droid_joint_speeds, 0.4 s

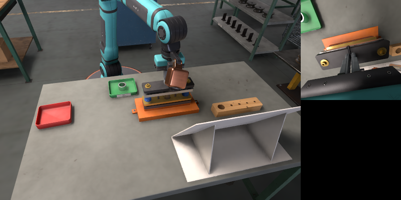R joints -37 9 88 0 83 20, 612 410 156, -1 0 -100, -29 96 0, 6. Camera 1274 381 668, -72 -5 -69, -8 100 1

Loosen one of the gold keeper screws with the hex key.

[0.00, 0.00, 0.00, 0.00, 0.00, 0.00, 0.60]
